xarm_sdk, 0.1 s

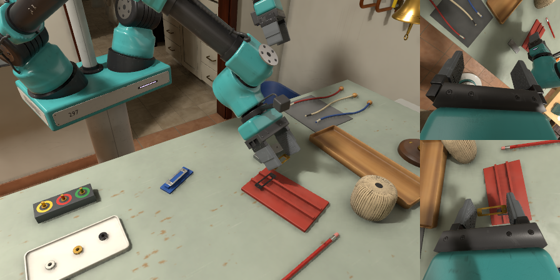R 789 47 870, 78 -1 -63, -2 -100 -1, 60. L 587 287 1020, 56 -6 -83, 33 -90 29, 94. Camera 1026 -405 1289, -57 55 -61, 70 71 0
right.set_servo_cartesian([789.5, 47.4, 870.4, -179.3, -51.2, -1.4])
right.set_gripper_position(540)
left.set_servo_cartesian([587.1, 286.6, 1019.9, 161.0, -28.9, 29.4])
left.set_gripper_position(850)

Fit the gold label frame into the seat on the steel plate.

right.set_servo_cartesian([751.1, 72.8, 872.4, -180.2, -50.8, -4.7])
right.set_gripper_position(513)
left.set_servo_cartesian([587.2, 286.4, 1020.0, 160.9, -28.9, 29.4])
